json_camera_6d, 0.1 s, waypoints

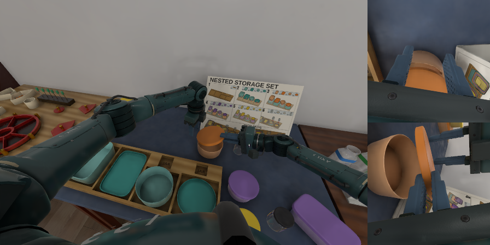R 169 62 629, -82 -8 57, -29 -80 -53, 10. L 48 34 698, 0 73 69, 49 -60 63, 44. Base. Head 15 43. Camera 593, 0 -73 -68
{"right": {"position": [0.169, 0.062, 0.629], "rotation": [-0.497, 0.594, -0.633, -0.285, -0.801, -0.527], "gripper": 0.010}, "left": {"position": [0.048, 0.034, 0.698], "rotation": [-0.869, -0.341, 0.357, 0.494, -0.595, 0.634], "gripper": 0.044}, "base": [0.000, 0.000, 0.000], "head": [0.258, 0.752]}

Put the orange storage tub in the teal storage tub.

{"right": {"position": [0.190, 0.060, 0.615], "rotation": [-0.497, 0.596, -0.631, -0.289, -0.799, -0.527], "gripper": 0.000}, "left": {"position": [0.051, 0.035, 0.696], "rotation": [-0.869, -0.336, 0.363, 0.495, -0.598, 0.631], "gripper": 0.044}, "base": [0.000, 0.000, 0.000], "head": [0.264, 0.744]}
